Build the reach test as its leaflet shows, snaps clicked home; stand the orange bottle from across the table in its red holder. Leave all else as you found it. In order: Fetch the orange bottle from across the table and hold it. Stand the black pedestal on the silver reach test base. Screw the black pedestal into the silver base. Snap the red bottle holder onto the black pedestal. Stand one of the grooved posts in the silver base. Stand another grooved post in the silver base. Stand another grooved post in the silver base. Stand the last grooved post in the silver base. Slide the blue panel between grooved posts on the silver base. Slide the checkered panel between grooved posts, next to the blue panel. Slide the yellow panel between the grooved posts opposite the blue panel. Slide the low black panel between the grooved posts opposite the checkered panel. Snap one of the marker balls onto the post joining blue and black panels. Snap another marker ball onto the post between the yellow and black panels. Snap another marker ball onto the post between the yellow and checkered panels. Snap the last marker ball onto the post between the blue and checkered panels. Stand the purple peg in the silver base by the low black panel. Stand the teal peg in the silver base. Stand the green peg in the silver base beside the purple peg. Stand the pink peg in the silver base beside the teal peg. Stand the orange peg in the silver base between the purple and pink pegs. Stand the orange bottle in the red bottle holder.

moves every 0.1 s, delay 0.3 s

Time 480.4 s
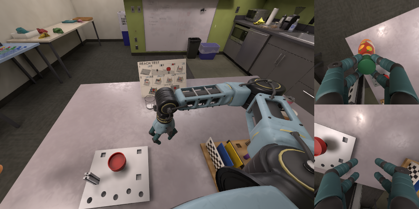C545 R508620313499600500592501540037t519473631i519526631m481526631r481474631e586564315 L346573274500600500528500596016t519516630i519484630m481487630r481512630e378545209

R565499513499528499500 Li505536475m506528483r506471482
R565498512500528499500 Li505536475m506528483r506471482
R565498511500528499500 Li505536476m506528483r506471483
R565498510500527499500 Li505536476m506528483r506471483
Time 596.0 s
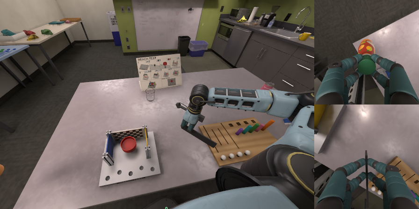C545 R538630331501600501562499579000t519492630i519507631m481508630r481493631e606560298 L346575274500600500528500596016t519516630i519484630m481487630r481512630e377545208

R428485473499480500500 Li507536476m507528483r507471483
R427485473500480501500 Li507536476m507528483r507471483
R427484473500480501500 Li507536476m507528483r507471483
R427484472499479501500 Li507536475m507528483r507471483
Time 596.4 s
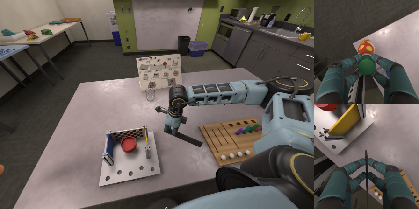C545 R513625322501600501541499591000t519492630i519507631m481508630r481493631e585557316 L346575274500600500528500596016t519516630i519484630m481487630r481512630e377545208

R427485473499479501500e421491515 Li507536475m507528483r507471482
R427486472499479501500e420492508 Li507536476m507528483r507471483
R426488473500480501500 Li507536476m507528483r507471483
R427491472500480501500 Li507536476m507528483r507471483
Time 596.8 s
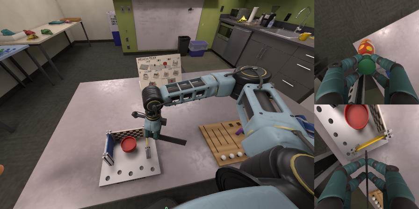C545 R493621315501600501524499597000t519492630i519507631m481508630r481493631e568555323 L346575274500600500528500596016t519516630i519484630m481487630r481512630e378545208

R428496473500480502500 Li507536476m507528483r507471483
R434504475500481502500 Li507536475m507528483r507471482
R447514479500485502500 Li507536475m507528483r507471483
R462521485500489501500 Li507536476m507528483r507471483
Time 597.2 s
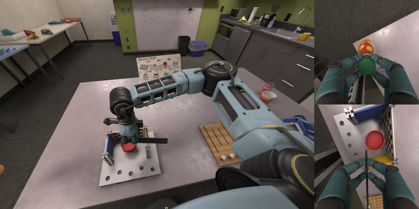C545 R471618307502600500502500600000t519492630i519507631m481508630r481493631e544553324 L346575274500600500528500596016t519516630i519484630m481487630r481512630e378545208

R478523491 Li507536476m507528483r507471483
R490520495 Li507536476m507528483r507471483
R497514498 Li507536476m507528483r507471483
R500509499 Li507536475m507528483r507471483
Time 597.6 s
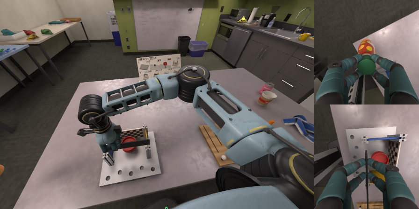C545 R453620301501600500485500599000t519492630i519507631m481508630r481493631e526556320 L347575274500600500528500596016t519516630i519484630m481487630r481512630e378545208

R501504499 Li507536475m507528483r507471482
R502502499500500501500 Li507536476m507528483r507471483
R502500499 Li507536476m507528483r507471483
Li507536476m507528483r507471483
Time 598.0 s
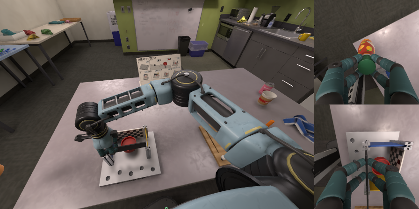C545 R449626300501600500482500598000t519492630i519507631m481508630r481493631e523559319 L347575274500600500528500596016t519516630i519484630m481487630r481512630e378545208

Li507536476m507528483r507471483
Li507536475m507528483r507471482
Li507536475m507528483r507471483
Li507536476m507528483r507471483
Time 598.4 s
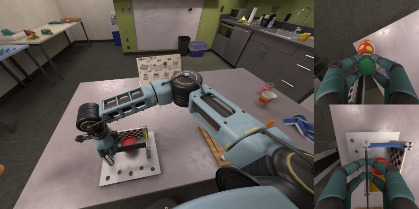C545 R449626300500600500482500598000t519492630i519507631m481508630r481493631e523559319 L347575274500600500528500596016t519516630i519484630m481487630r481512630e378545208

R503499500 Li507536476m507528483r507471483
Li507536476m507528483r507471483
Li507536475m507528483r507471482
Li507536475m507528483r507471482
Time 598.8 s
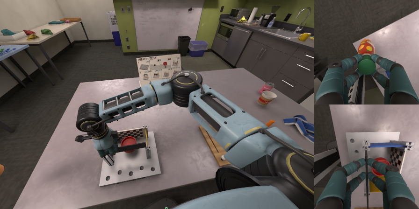C545 R449626300500600500482500598000t519492630i519507631m481508630r481493631e523559319 L347575274500600500528500596016t519516630i519484630m481487630r481512630e378545208

Li507536476m507528483r507471483
R502499499 Li507536476m507528483r507471483
Li507536476m507528483r507471483
Li507536475m507528483r507471483
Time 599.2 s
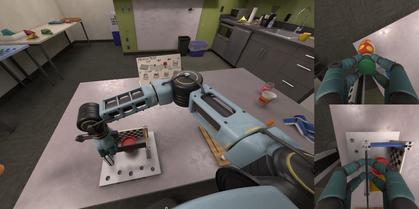C545 R450626300500600500482500598000t519492630i519507631m481508630r481493631e524559319 L347575274500600500528500596016t519516630i519484630m481487630r481512630e378545208

R501499499501500500500 Li507536475m507528483r507471483
R501500498502501500500 Li507536476m507528483r507471483
R500501498 Li507536476m507528483r507471483
R501503498 Li507536476m507528483r507471483
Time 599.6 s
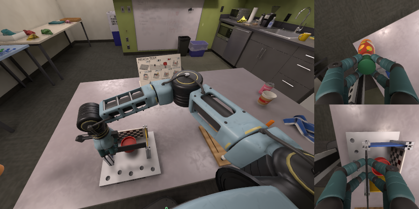C545 R450626300500600500482500598000t519492630i519507631m481508630r481493631e524559319 L347575274500600500528500596016t519516630i519484630m481487630r481512630e378545208

R501504499501500501500 Li507536475m507528483r507471482
R502505499 Li507536475m507528483r507471482
R502505499 Li507536476m507528483r507471483
R502505499 Li507536476m507528483r507471483
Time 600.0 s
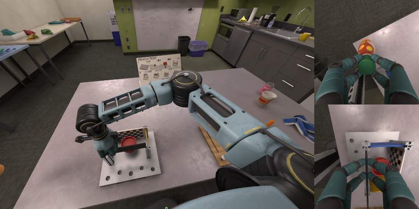C545 R449627300500600502483498599000t519492630i519507631m481508630r481493631e523559319 L347575274500600500528500596016t519516630i519484630m481487630r481512630e378545208

R502505499 Li507536476m507528483r507471483
R502506499 Li507536475m507528483r507471483
R502506500 Li507536475m507528483r507471483
R502506500t500512494i500477486r500523487 Li507536476m507528483r507471483
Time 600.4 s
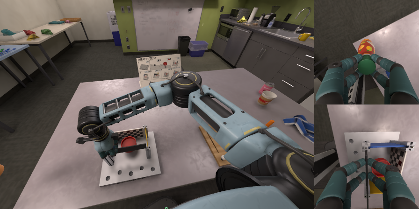C545 R449629300499600502483498598000t519492630i519507631m481508630r481493631e523560319 L347575274500600500528500596016t519516630i519484630m481487630r481512630e378545208

Li507536476m507528483r507471483
Li507536476m507528483r507471483
Li507536475m507528483r507471482
Li507536475m507528483r507471482
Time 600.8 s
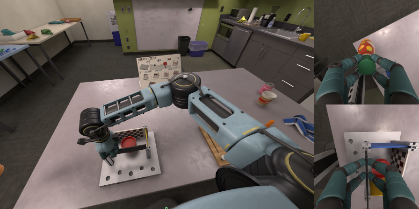C545 R449631300499600502483498598000t519492630i519507631m481508630r481493631e523561319 L347575274500600500528500596016t519516630i519484630m481487630r481512630e378545208

Li507536476m507528483r507471483
Li507536476m507528483r507471483
R501500499 Li507536476m507528483r507471483
R501505499 Li507536476m507528483r507471483
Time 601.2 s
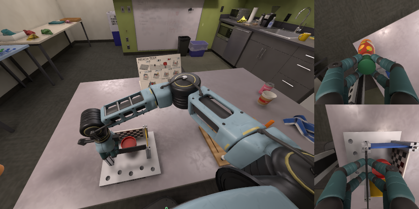C545 R449631300499600502483498598000t519492630i519507630m481508630r481493631e523561319 L347575274500600500528500596016t519516630i519484630m481487630r481512630e378545208

R501512499 Li507536475m507528483r507471483
R502523499 Li507536475m507528483r507471483
R502532499 Li507536476m507528483r507471483
R502539499 Li507536476m507528483r507471483
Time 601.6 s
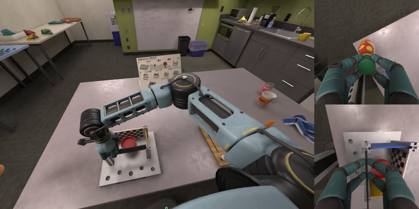C545 R449632300499600502483498598000t519492630i519507630m481508630r481493631e523561318 L347575274500600500528500596016t519516630i519484630m481487630r481512630e378545208

R502543500 Li507536476m507528483r507471483
R502541499 Li507536475m507528483r507471482
R502536499 Li507536475m507528483r507471482
R502527499 Li507536476m507528483r507471483
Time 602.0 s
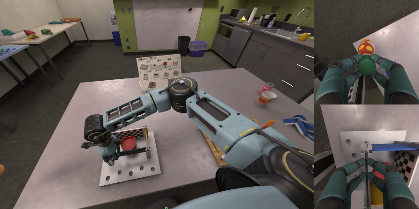C545 R449640300500600502483498598000t519492630i519507630m481508630r481493631e522565318 L347575274500600500528500596016t519516630i519484630m481487630r481512630e378545208

R502519499 Li507536476m507528483r507471483
Li507536476m507528483r507471483
Li507536475m507528483r507471483
Li507536475m507528483r507471483
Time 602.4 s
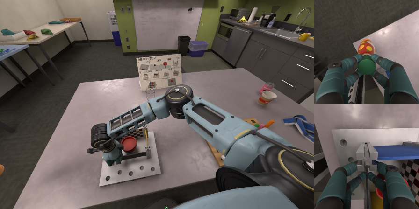C545 R449652300500600502483498598000t519492630i519507630m481508630r481493631e520571316 L347575274500600500528500596016t519516630i519484630m481487630r481512630e378545208

Li507536476m507528483r507471483
Li507536476m507528483r507471483
Li507536476m507528483r507471483
R501500500t500511495i500481489m500481490r500520489 Li507536475m507528483r507471482
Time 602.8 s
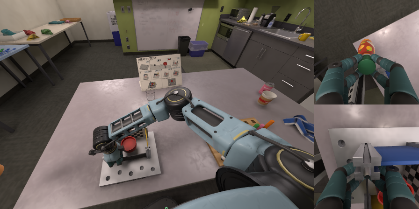C545 R449655300499600502483498598000t519492630i519507630m481508630r481493631e520573315 L347575274500600500528500596016t519516630i519484630m481487630r481512630e378545208

R501499500t500504498i500492496m500492496r500509496 Li507536475m507528483r507471482
Rt500499500i500501500m500501500r500499500 Li507536476m507528483r507471483
R502498499t500497500i500503500m500503500r500497500 Li507536476m507528483r507471483
R502497499 Li507536476m507528483r507471483
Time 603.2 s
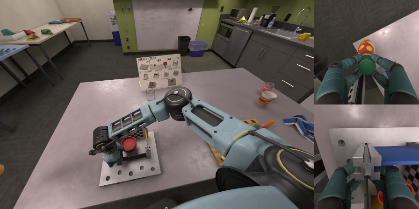C545 R449655300499600502483498598000t519492630i519507630m481508630r481493631e520573315 L347575274500600500528500596016t519516630i519484630m481487630r481512630e378545208

R502492499 Li507536476m507528483r507471483
R502485499i500502500m500501500r500497500 Li507536475m507528483r507471483
R502477500t500499501m500501500 Li507536475m507528483r507471482
R501472500i500502500m500501500 Li507536476m507528483r507471483
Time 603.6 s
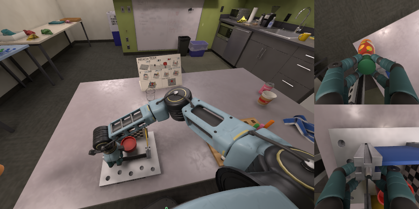C545 R449655300499600502483498598005t519489630i519510631m481511631r481490631e520572316 L347575274500600500528500596016t519516630i519484630m481487630r481512630e378545208

R501476500t500499501m500501500 Li507536476m507528483r507471483
R502484499 Li507536476m507528483r507471483
Rt500499500 Li507536476m507528483r507471483
Li507536475m507528483r507471483
